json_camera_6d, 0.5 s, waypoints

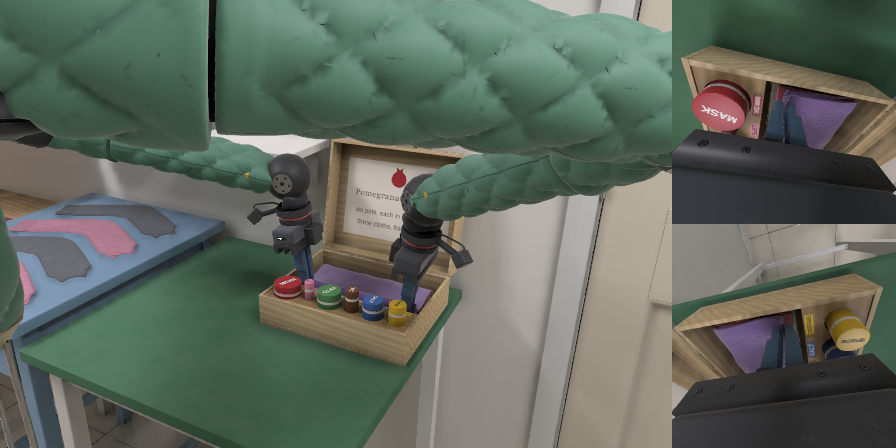R 132 141 1040, -10 87 48, -46 38 -80, 5. L -60 104 1135, 14 92 37, 46 -39 80, 4. Base. Camera 1337, 1 -93 -37
{"right": {"position": [0.132, 0.141, 1.040], "rotation": [0.881, 0.303, -0.364, -0.462, 0.382, -0.800], "gripper": 0.005}, "left": {"position": [-0.060, 0.104, 1.135], "rotation": [-0.874, -0.056, 0.483, 0.465, -0.388, 0.796], "gripper": 0.004}, "base": [0.000, 0.000, 0.000]}

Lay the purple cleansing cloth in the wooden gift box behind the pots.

{"right": {"position": [0.131, 0.142, 1.040], "rotation": [0.881, 0.302, -0.363, -0.462, 0.389, -0.797], "gripper": 0.017}, "left": {"position": [-0.060, 0.103, 1.136], "rotation": [-0.873, -0.048, 0.485, 0.464, -0.386, 0.797], "gripper": 0.018}, "base": [0.000, 0.000, 0.000]}
